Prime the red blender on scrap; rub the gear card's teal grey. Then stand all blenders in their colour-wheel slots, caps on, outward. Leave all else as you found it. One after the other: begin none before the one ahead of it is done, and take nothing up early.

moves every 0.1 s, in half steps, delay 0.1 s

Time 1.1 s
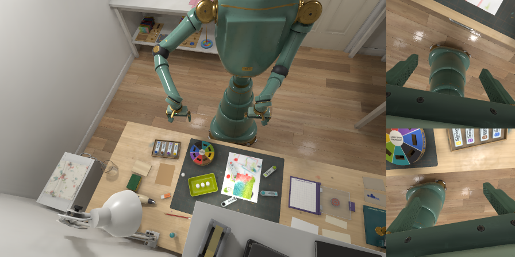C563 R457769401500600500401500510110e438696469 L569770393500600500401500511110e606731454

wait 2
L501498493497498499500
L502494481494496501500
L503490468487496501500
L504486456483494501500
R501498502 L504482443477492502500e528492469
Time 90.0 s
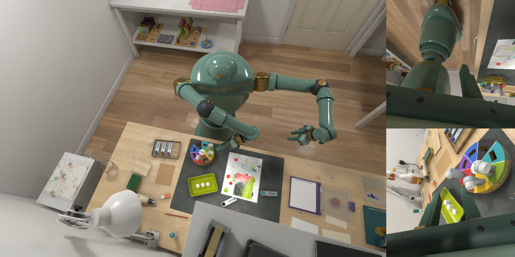C563 R512782358416552482529569566034e498718387 L620784375454582535440500420034e656739428

B508515479
B512522469
B515528461
B518533454
B521537448
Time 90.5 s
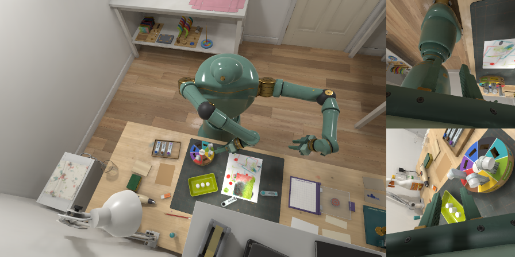C563 R510782353415552491536569562034e499718385 L619784359458582539431500427034e660739411

B523541443
B524543440
B524544438
B524543439
B524542440
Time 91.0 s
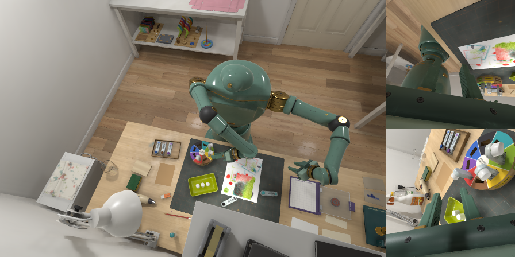C563 R505782345415552510549569553034e500718379 L612784327468582548417500444034e664739369

B523539444
B520536449
B517532455
B514527463
B511521472
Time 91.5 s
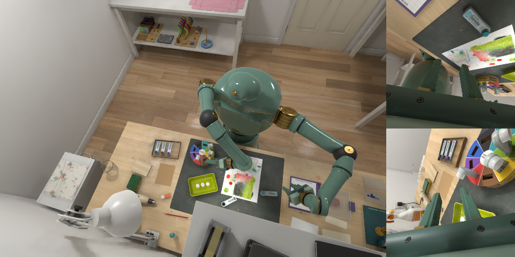C563 R498782339419552527558569543034e500718373 L600784300478582553408500461034e658739330

B507514481
B503506491
hold
hold
hold
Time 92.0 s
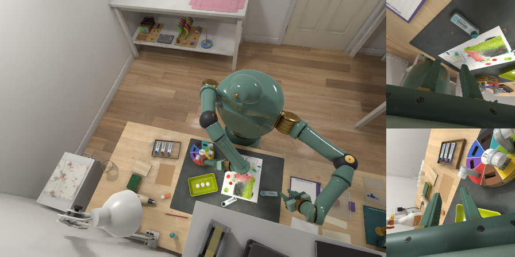C563 R496782338420552531560569540034e500718371 L596784294481582554406500466034e655739318

hold
B498497504
B495489515
B491479528
B487469540
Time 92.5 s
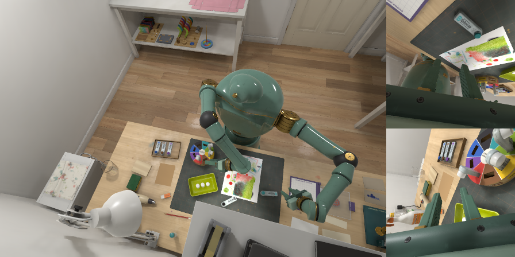C563 R498782339419552528559569542034e500718371 L599784298479582554407500463034e656739322

B483460551
B481453561
B479448567
B478446571
B478444573
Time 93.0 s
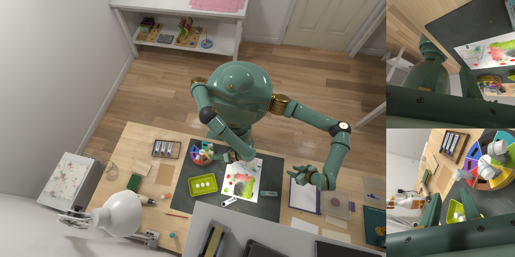C563 R504782346415552510548569553034e500718378 L611784328468582548417500444034e662739361

B478445572
B479448568
B480453561
B483460552
B487468541
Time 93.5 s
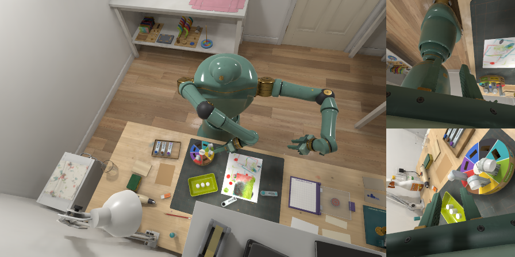C563 R509782355415552488533570564034e497718385 L618784365457582538434500425034e659739411

B490477529
B494488516
hold
hold
hold
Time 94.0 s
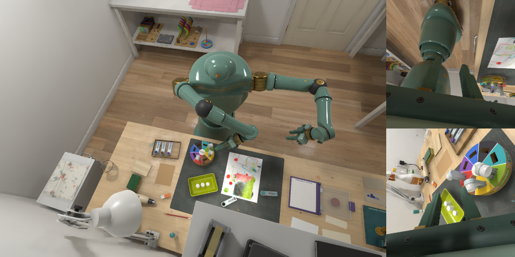C563 R511782358416552482528569566034e496718388 L618784376454582534440500420034e654739429

hold
hold
hold
hold
B502504495
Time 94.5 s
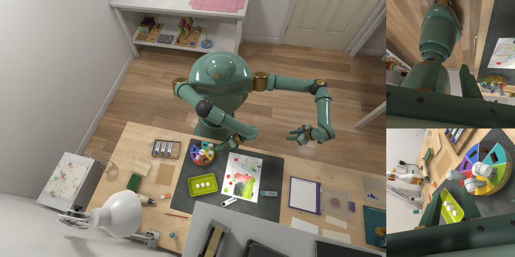C563 R511782358416552482528569566034e496718388 L618784376454582535440500420034e654739429

B505510486
B509518476
B512525466
B516531458
B519536451
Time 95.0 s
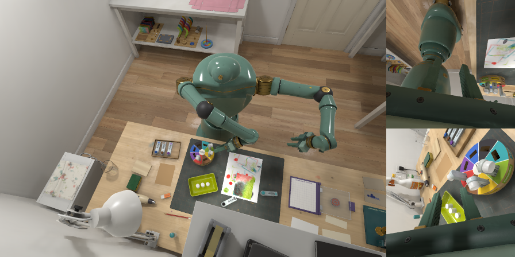C563 R509782355415552489534569563034e497718386 L618784363457582538433500425034e658739416

B521541445
B523544440
B525546437
B525547437
B524546438
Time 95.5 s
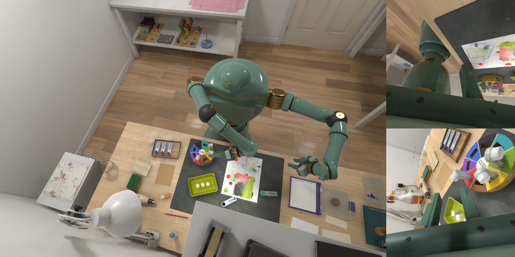C563 R505782347415552508547569554034e499718380 L613784331467582547419500442034e663739375

B524544440
B522541444
B519537450
B517532456
B513526465
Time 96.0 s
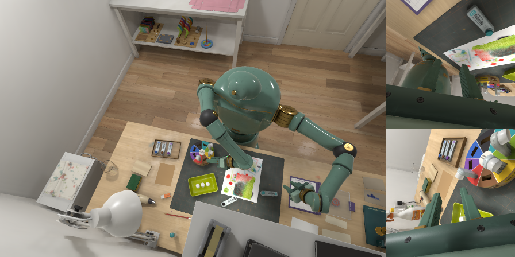C563 R499782340418552526558569543034e501718374 L601784302477582553408500460034e659739333

B509520474
B506512484
hold
hold
hold
